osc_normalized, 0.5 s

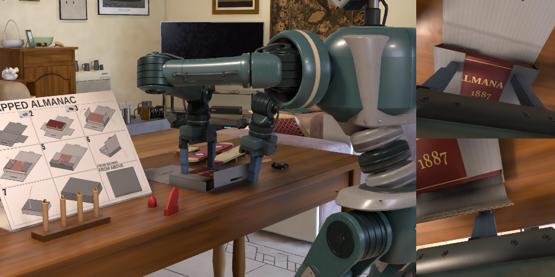R 307 149 24, 14 7 -99, 34 -94 -2, 0. L 432 255 42, 0 0 -100, 35 -94 0, 103. Base. Camera -1148 1112 445, 86 -48 -18, -49 -87 0

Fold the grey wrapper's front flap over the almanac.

[0.026, 0.014, -0.002, -0.022, 0.015, -0.003, 0.98, 0.000, 0.000, 0.000, 0.000, 0.000, 0.000, -0.87, 0.000, 0.000, 0.000]
